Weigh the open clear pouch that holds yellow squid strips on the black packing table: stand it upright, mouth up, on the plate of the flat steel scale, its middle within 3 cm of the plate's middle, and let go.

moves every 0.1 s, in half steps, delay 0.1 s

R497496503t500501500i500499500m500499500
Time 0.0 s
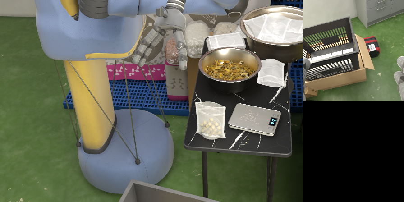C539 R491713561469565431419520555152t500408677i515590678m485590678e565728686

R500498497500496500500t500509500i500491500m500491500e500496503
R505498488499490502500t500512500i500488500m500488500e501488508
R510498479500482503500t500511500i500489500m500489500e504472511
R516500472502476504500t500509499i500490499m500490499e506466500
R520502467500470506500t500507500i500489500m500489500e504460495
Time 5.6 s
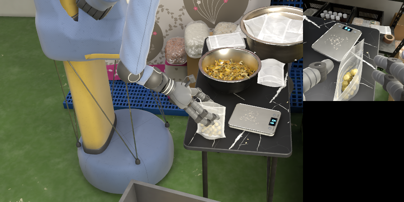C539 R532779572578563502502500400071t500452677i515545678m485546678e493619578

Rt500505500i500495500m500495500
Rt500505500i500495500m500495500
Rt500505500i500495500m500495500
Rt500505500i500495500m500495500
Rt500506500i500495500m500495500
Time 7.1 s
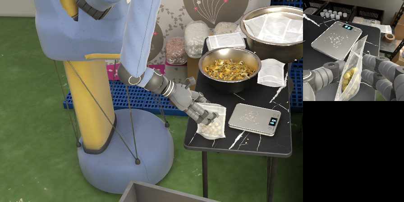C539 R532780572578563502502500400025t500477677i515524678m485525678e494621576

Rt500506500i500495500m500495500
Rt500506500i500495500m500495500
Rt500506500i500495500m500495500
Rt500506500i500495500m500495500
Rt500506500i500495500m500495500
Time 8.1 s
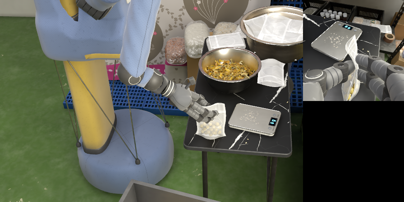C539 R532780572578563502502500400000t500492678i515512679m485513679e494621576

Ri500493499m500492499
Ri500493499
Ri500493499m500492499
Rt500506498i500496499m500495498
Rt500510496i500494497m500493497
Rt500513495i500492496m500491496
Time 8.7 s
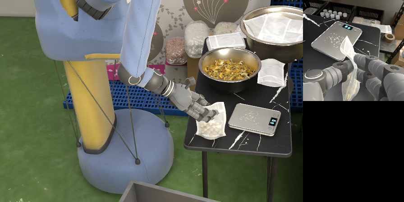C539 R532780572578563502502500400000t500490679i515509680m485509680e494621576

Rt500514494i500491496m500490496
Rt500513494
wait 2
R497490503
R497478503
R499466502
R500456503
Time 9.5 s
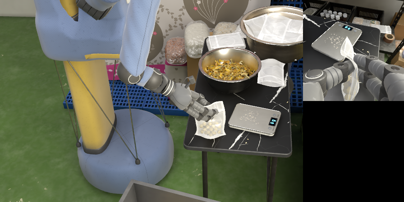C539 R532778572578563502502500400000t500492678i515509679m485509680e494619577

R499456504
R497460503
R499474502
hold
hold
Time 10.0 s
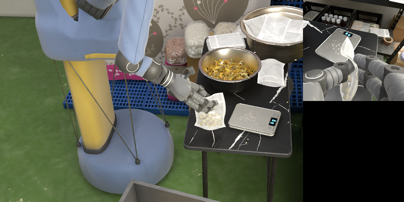C539 R532769572578563502502500400000t500492678i515509679m485509680e493611585

hold
hold
hold
hold
hold
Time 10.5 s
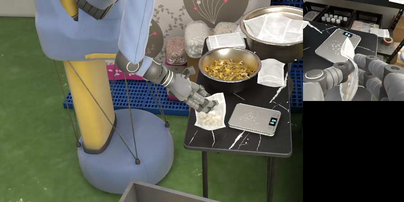C539 R532769572578563502502500400000t500492678i515509679m485509680e493611586

hold
hold
R515496510
R535494517e524500518
R559494527e538500533
R573494531500502500500e552502547
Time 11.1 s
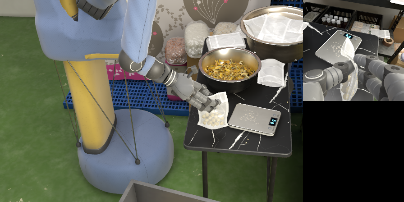C539 R536769574578563502502500400000t500492678i515509679m485509680e495610588

R585496536501502498500e562504559
R592494537500502497500e566506567
R594494539e566506573
R591496539498502499500e568510577
R578510533500502497500e590536580
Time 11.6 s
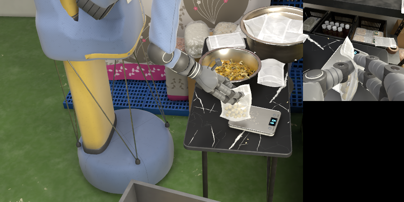C539 R559768582579562501501500400000t500492678i515509679m485509680e511610605

R557526526e608566580
R531534513e593574554
R512530505e555558516
R497516500e522532490
R494504500e506514490
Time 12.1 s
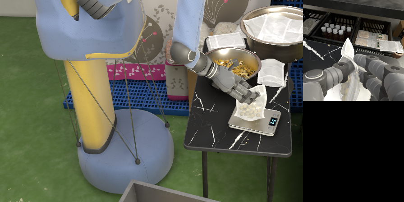C539 R573775588579562501500501400000t500492678i515509679m485509680e532622623

R497496503e502506494
hold
hold
hold
hold
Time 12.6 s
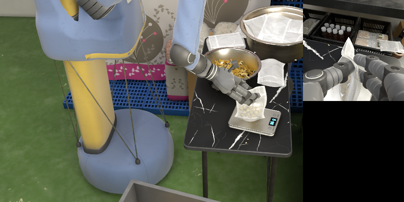C539 R573776588579561501500501400000t500492678i515509679m485509680e533623622

hold
Rm500490495
R497498500
hold
hold
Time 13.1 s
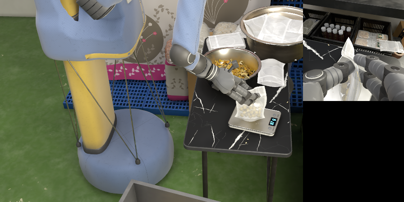C539 R573776588579561501500500400000t500492678i515509679m485509680e532623621

hold
hold
hold
hold
hold
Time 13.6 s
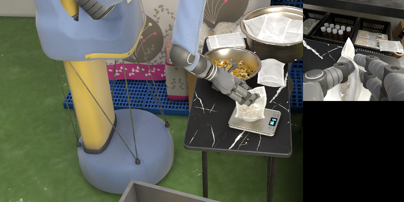C539 R573776588579561501500501400000t500492678i515509679m485509680e532623621

Rt500511495m500491496
Rt500500498i500501499m500500498
Rt500483499i500516499m500515499
Rt500473499i500522499m500524499
Rt500472500i500525500m500524500
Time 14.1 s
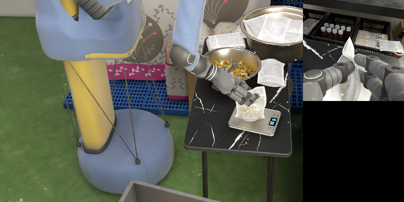C539 R573776588579561501500501400000t500490677i515511678m485511678e532623621

Rt500484500i500516500
Ri500507500
hold
R496492502t500496500i500504500m500505500
R490482502t500488500i500513500m500513500
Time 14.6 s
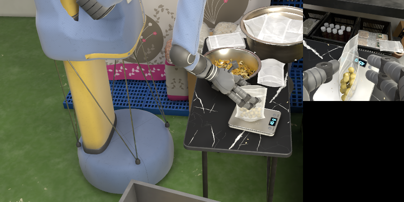C539 R573776588579561501500501400048t500464677i515535678m485534678e532623621

R480468504t500480500i500521500m500520500
R470450504t500474500i500526500m500526500
R462438504t500478500i500522500m500522500
R456428502498500499500m500514499e454442510
R455426503e449440514
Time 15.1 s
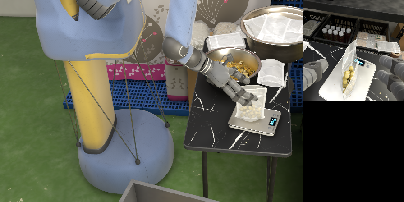C539 R567766588579561500500500400100t500438677i515560679m485560679e526615623

R459430502e452446516
R466440502500500500500e460456519
R473456503e471468512
R482470503e481480507
R490484502e492492501
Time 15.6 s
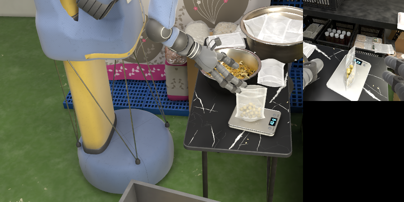C539 R557750588579561500500500400112t500432677i515566678m485566678e514600629

hold
hold
hold
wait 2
R499496504
hold
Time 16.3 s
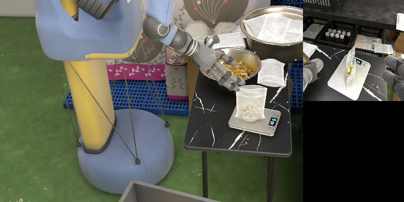C539 R556749588579561500500500400112t500432677i515566678m485566678e512599629

R499496504
hold
hold
hold
hold
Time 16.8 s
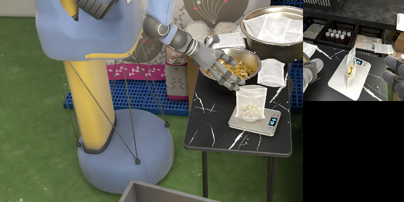C539 R556749588579561500500500400112t500432677i515566678m485566678e512599630

hold
hold
hold
hold
hold
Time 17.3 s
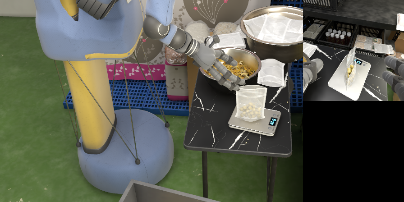C539 R556749588579561500500500400112t500432677i515566678m485566678e512599630

done
